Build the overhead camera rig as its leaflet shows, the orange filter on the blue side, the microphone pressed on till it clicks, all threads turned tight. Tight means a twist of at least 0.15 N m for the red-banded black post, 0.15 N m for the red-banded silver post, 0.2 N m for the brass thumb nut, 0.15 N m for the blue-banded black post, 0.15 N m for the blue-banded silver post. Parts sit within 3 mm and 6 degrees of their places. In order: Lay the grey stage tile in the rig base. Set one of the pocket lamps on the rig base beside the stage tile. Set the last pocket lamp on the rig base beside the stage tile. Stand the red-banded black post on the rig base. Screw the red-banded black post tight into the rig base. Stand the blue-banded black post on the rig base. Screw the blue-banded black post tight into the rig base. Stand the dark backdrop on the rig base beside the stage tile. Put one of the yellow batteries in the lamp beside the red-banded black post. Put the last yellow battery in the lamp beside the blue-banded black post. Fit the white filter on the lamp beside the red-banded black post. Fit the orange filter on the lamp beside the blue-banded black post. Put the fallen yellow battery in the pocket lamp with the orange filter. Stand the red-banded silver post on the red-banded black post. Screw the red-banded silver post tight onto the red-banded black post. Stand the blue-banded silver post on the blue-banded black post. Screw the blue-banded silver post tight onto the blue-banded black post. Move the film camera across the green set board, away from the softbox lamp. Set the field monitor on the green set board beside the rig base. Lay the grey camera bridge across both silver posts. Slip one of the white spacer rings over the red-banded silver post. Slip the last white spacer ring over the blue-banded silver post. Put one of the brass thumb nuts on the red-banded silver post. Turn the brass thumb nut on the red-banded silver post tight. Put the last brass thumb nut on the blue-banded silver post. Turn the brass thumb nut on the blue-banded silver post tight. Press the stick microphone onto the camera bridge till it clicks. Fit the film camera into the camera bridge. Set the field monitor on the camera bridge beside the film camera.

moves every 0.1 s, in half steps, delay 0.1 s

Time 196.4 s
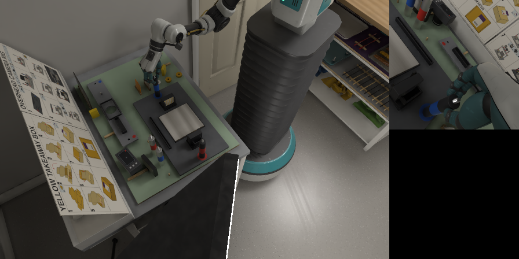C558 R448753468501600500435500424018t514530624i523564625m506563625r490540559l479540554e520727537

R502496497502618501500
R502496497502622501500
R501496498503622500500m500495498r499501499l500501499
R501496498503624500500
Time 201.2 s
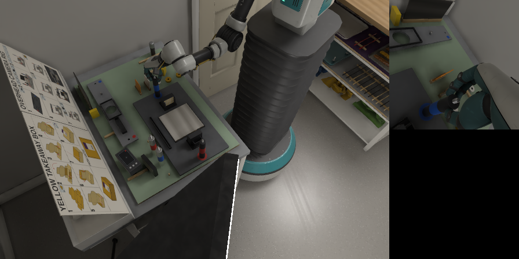C558 R449753468500600499417500556017t511531624i524563625m507563624r490542556l478541551e532727504

R501494498502572501500t506507499i499496499m500498499
R501494498500510500500t503502500i500499500m500501500r500500501
R501496498501448498500t501498500i500502500m500502500r500499501
R502496501501406498500t501497500i500504500m500504500
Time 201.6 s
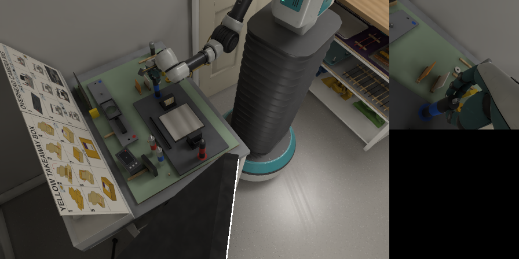C558 R449753468500600500439500579019t510530624i524564625m506563624r490542556l478542551e527720495

R503496500500386500500
R504496501499380502500
R503496500499378502500t501499500r500500502l500499501
R502496501500378500500t503499500i500501500r500498503l500499504
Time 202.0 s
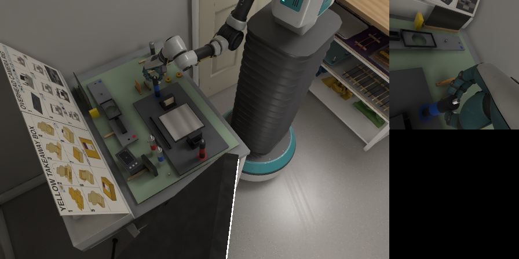C558 R449753468500600500401500514025t511527624i524567625m507567624r490541557l478541551e533729508

R503496500500380500500t503498501m500501501r500499506l500499503
R503498500499382502500l501499505
R504498498497382500500t501499500r500499503l501500503
R503496500498382499500t501500500r500500502l500500503
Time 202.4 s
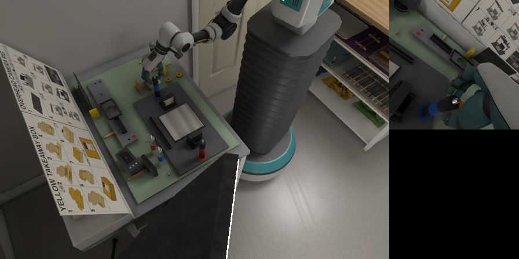C558 R448754468499600501422500437028t514525625i524568625m507568625r490540563l478540556e528731528

R503496500500384497500r500500502l500500502
R503496500498384499500
R503496500498384499500r500500502
R502494501498384499500l501499501
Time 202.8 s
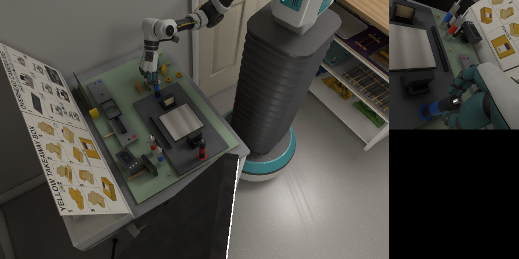C558 R449754468499600500491500400028t515525624i524568625m507568625r490540565l478540559e513722539

R501494498500384497500t500504500i500497500m500496500
R502494497500408497500t500505500i500495500m500495500
R504494498498436499500t500505500i500495500
R504496501500466500500t500504499i499499500m500499499r500501499
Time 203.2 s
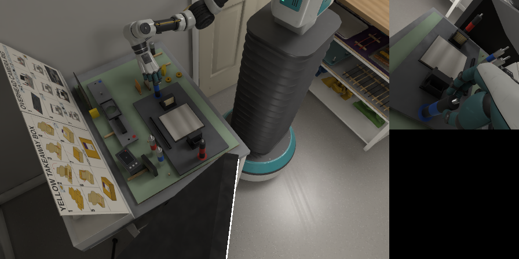C558 R448753468500600500557500418021t515528625i524565625m507564625r490540566l479539559e501712525

Rt501508498i499498499m500498499r500501498l500501498
Rt501513496i499496498m499496498r500500497l500500497
Rr500500497l501500497
Rt501512497i500495499m500494498r500500497l501500498
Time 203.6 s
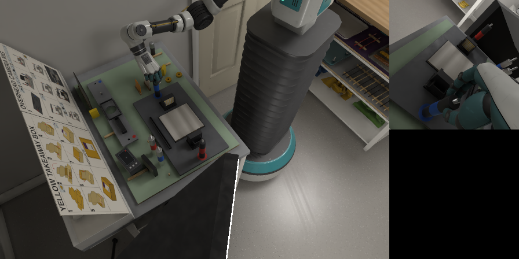C558 R448754468500600500565500424019t515530624i523564625m506564625r490540564l479539557e500710520

Rt501518494i499492498m500491497r500500497l501501498
Rt503529489i498486496m500486494r500500497l500500498
R503496500500506500500t503532486i498485495m499485493r500500497l500500498
R503496500500520500500t503533486r500501497l500500498
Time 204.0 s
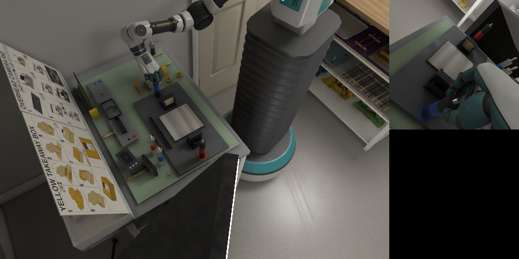C558 R448754468500600500565500424017t515530624i524562625m506562625r490540560l479540554e500710520

R503496500500532500500l500501498
R504494498500540500500t504532486r500501498
R504494498499540502500t506532486m500485493l500501499
R502496497499540502500
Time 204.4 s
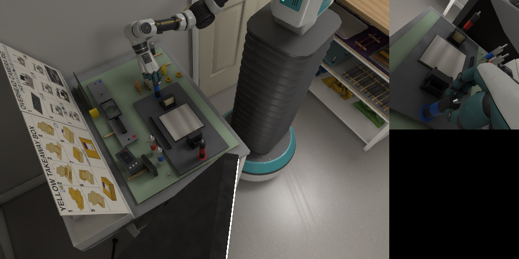C558 R449754468501600500547500412016t511531624i524561625m506562625r490541557l479541552e502713526

R501496498500542500500t509533486r499501499l500501499
R501496498500542500500
R501496498499538502500
R501494498499528502500t513533486m499484493r500501499
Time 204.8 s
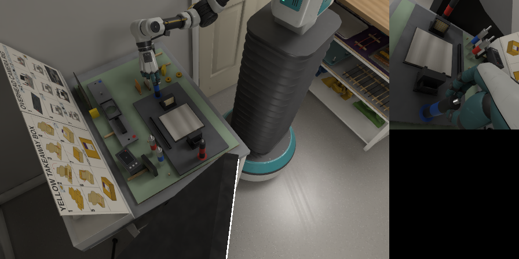C558 R449754468500600500521500402015t509531624i525560624m506563625r490542556l478542551e505717533

R501494498500520500500
R500494497500516500500
R500496497502514501500t515533485m499483492
R501494498500514503500
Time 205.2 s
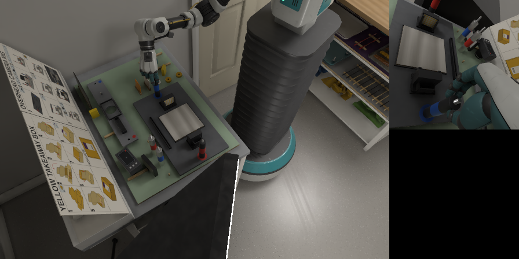C558 R449754468501600499508499400015t508531624i525559624m507563625r490543556l478542551e508718536

R501494498499514502500t516533485
R501494498500514500500
R500494497500514500500t517533485i496488495
R501496498502516501500
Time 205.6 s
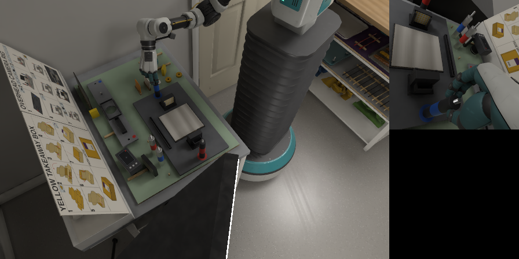C558 R449754468500600499500499400015t509532623i525560624m507563625r490543556l478542551e509720538

R501496498502516501500t518533485
R501496498500498500500
hold
Rt518534484i497487495
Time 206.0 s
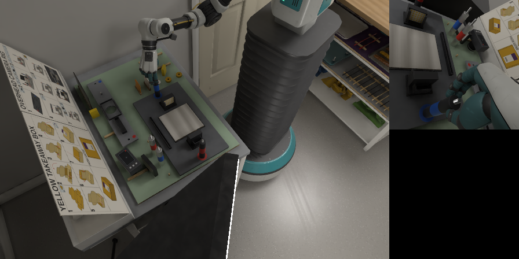C558 R449754468500600500495500400015t510531624i524560624m507563625r490543556l478542551e510720538

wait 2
Rt514526490i497489496m499487494
Rt505509498i499496499m500495499
Rt500499500i500501500m500501500
R503498500t500497500i500503500m500503500
Rt500496500i500505500m500505500
Rt503492500i500510500m500509500r500500503l501498502
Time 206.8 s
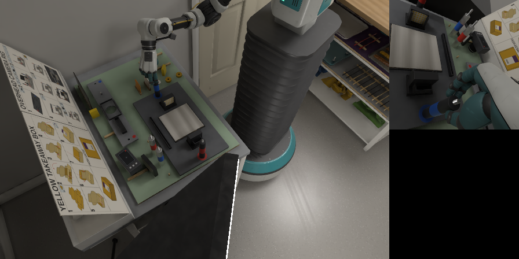C558 R449753468500600499497499400021t510528624i524562625m507565625r490543556l478542551e509720538

Rt504494500i500507500m500505500r500499504l500498505
Rt503497500r500498507l501498505
Rt502500500r500499504l500499502
Rt501501500r500501503l500500502
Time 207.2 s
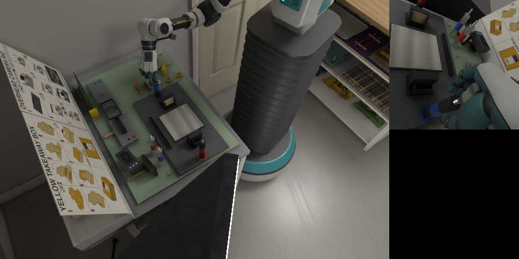C558 R449754468501600499497499400035t514521624i524571625m507572625r490541561l478539555e510720538

Rr500500502l500500502
Rr500500502
Rl501500502
Rr500500501
R503484500r500499501
R503460500r500499501l500500501
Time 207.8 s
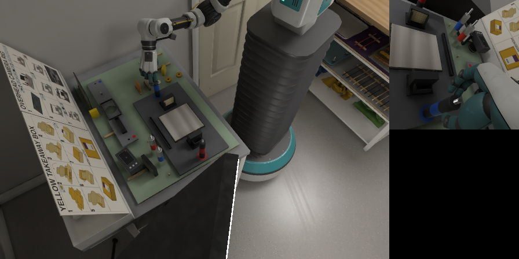C558 R449754468501600499497499400034t515522624i524571625m507571625r490541565l479539559e510720538

R499438504500504500500t500504500i500497500m500495500
R496430515500510500500
R489442529500518500500t500504500i500497500m500495500
R482466544500528500500t500503500i500497500
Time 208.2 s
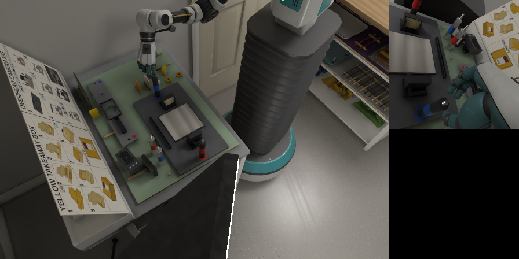C558 R448742470500600499492499400027t515526624i524568625m507567625r490540566l479539560e507717541

R479490552500536500500t501507499i499498500m499496499l500500499
R477498555500538500500t500501500m499500500l501500500
R480496547500534500500t501507499i499497500m500496499r500500499l500500499
R481496539500528500500t500498501i500499501m500501501r500500501l500500501
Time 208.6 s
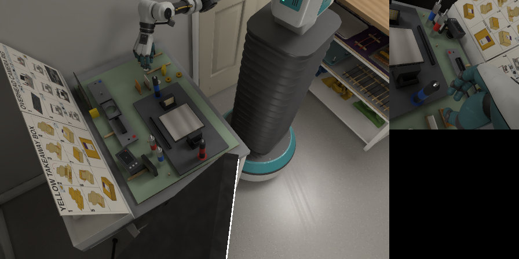C558 R443740480500600499469499405020t515530624i523566625m506564625r490540566l479539559e505713554

R489496524500518500500r500500501
R494498511502508501500
hold
hold
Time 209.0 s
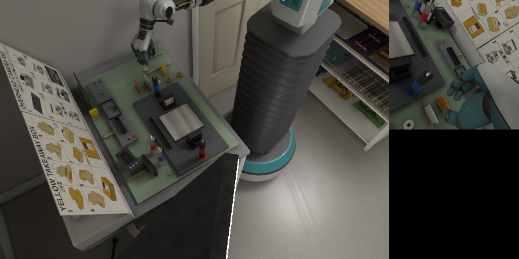C558 R441740485500600499459500409021t515529625i523565626m506565626r490540566l478539560e505710561

R504496498500500500500
R503496500
B500500501
B499497507
B498491519
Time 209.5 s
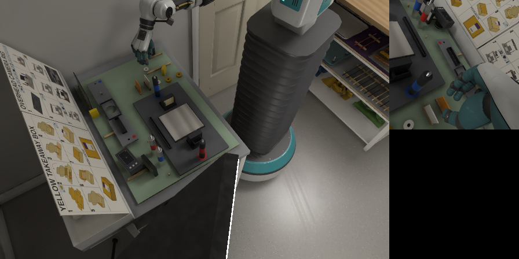C558 R441740484500600499459500409021t515529625i523565626m506565626r490540567l478539560e505710561

B498484533
B497478546
B496472557
B496468567
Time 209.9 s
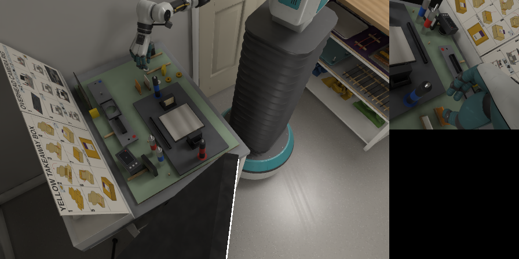C558 R440740476500600500466500406021t515529625i523565626m506565626r490540567l478539560e497710557

B496465574
B496463578
B495462580
B496463578
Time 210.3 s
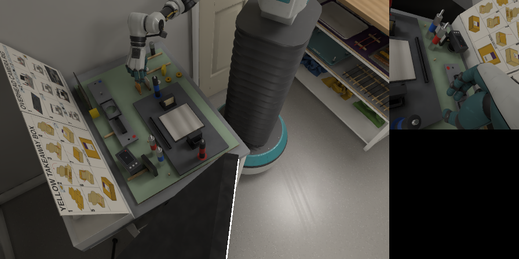C558 R439740455500600499486500401021t515529625i523565626m506565626r490540567l478539560e479710547

B496465574
B496468567
B496473559
B497478548
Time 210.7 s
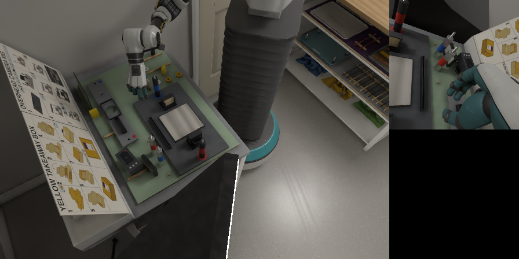C558 R442740434501600500507500400021t515529625i523565626m506565626r490540567l478539560e463710532

B498484534
B498490520
hold
hold
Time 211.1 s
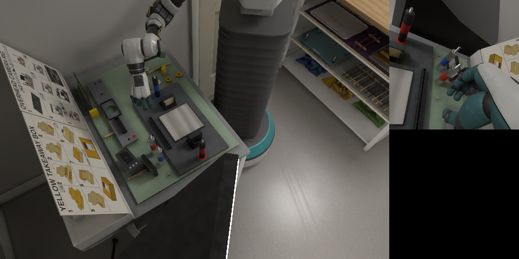C558 R446740423500600500518500402021t515529625i523565626m506565626r490540567l478539560e457710523

hold
hold
hold
R480504507500508500500
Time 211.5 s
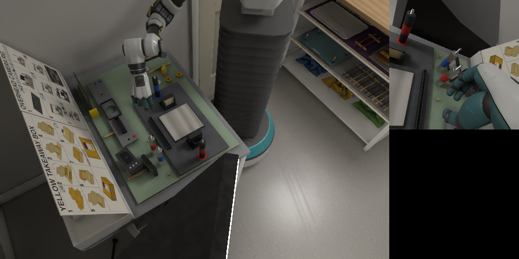C558 R447740423500600500518500402021t515529625i523565626m506565626r490540567l478539560e456710523

R459508515500516500500
R435514524500526500500l500500499
R421516529500532500500
R411518533500536500500
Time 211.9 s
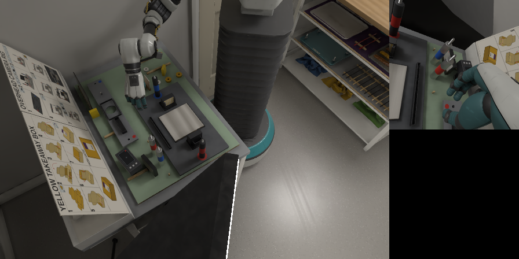C558 R439742426501600500508500400021t515529625i523565626m506565626r490540566l478539560e453707527

R408516537500538500500
R407514538500538500500
R406512540499538502500
R407512541500538503500
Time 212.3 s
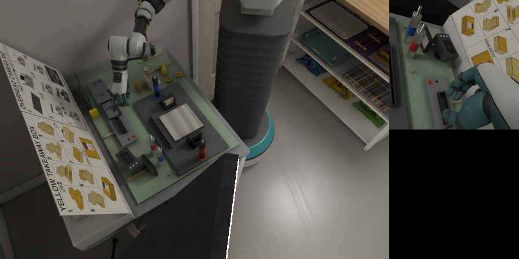C558 R420746433501600500483500401021t515529625i523565626m506565626r490540566l478539559e447699534

R405510544502538501500
R407508545500538500500
R407506548500538500500
R409506549502538501500
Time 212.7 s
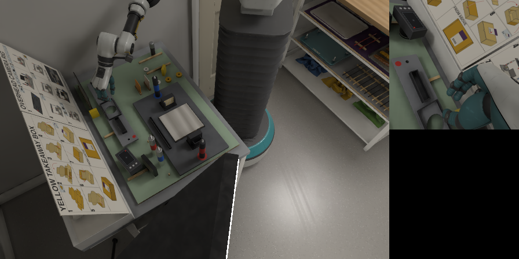C558 R401748441501600499458500409021t515529625i523565626m506565626r490540566l478539559e443692537

R407502551500538503500
R409502552500538503500
R411500553502538501500
R413498553500538500500
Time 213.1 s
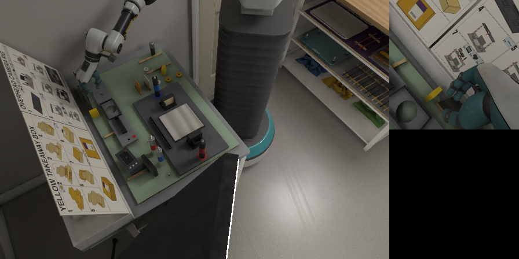C558 R382750451500600500436500423021t515529625i523565626m506565626r490540566l478539559e442690537

R419496552500534500500
R431494546502528501500
R449494535502522501500
R475494521
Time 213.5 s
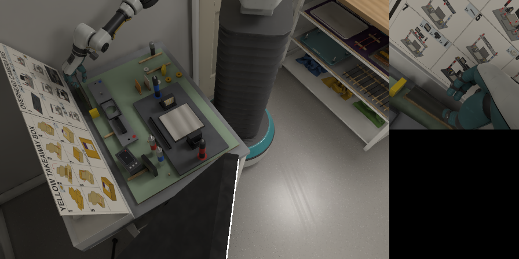C558 R365750461501600500419500441021t515529625i523565626m506565626r490540566l478539559e443691532

hold
hold
hold
R504496501
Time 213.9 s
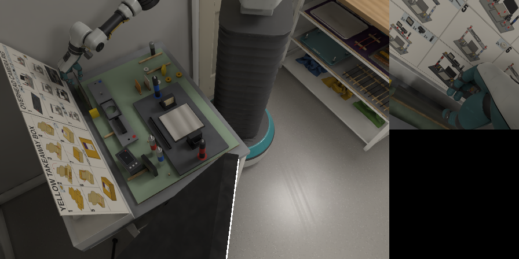C558 R361750464501600500416500445021t515529625i523565626m506565626r490540566l478539559e443691530

hold
R506508502
R512528507500502503500
R515544506
R514548505
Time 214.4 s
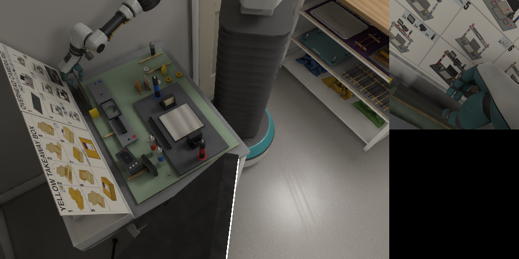C558 R361753464500600500416500445021t515529625i523565626m506565626r490540566l478539559e444693530

R509536502
hold
R504500501
hold
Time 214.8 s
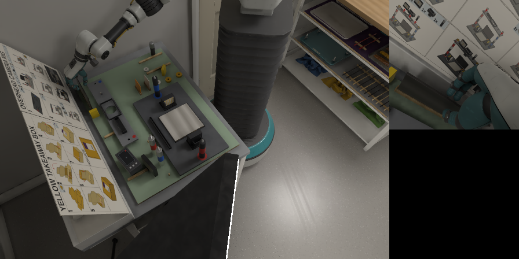C558 R363761465499600500416500446021t515529625i523565626m506565626r490540566l478539559e446697528

Rt500506500i500494500m500494500
hold
Rt500506500i500493500m500494500
Rt500505499i500493499m500494499
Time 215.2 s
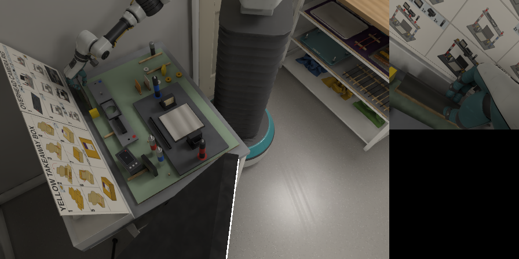C558 R363761465499600500416499446011t515534625i523560626m506560626r490540566l478539559e446697528

Rt500505500i500493500m500494500
Rt500505500i500494500m500494500
Rt500501500m500497500
Rt500508497i499496498m500497498r500500499
